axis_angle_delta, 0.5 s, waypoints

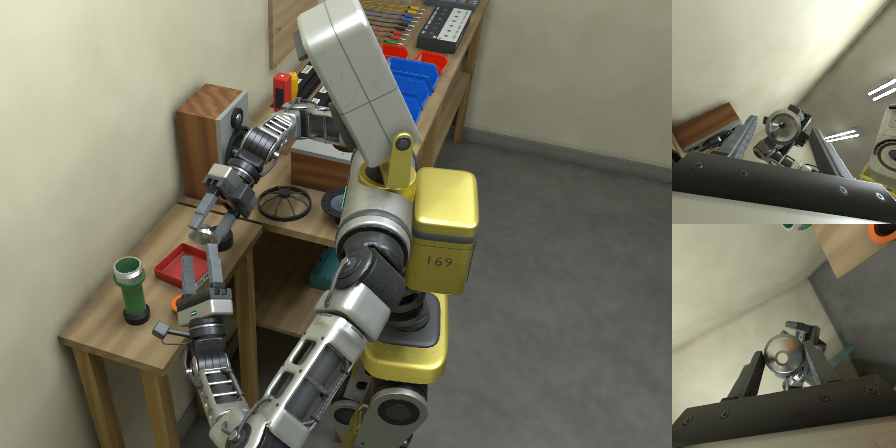R 368 36 1133, 33 83 -44, -38 -31 -87, 55. L 368 82 1112, 27 -78 57, -69 25 68, 72. Base. Camera 34 1005 1960, 7 -78 -62, -99 -13 4

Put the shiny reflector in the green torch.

right position: 0.0 0.0 0.0; gripper: 5.1
left position: -0.1 -2.4 1.3
base: 0.0 0.0 0.0
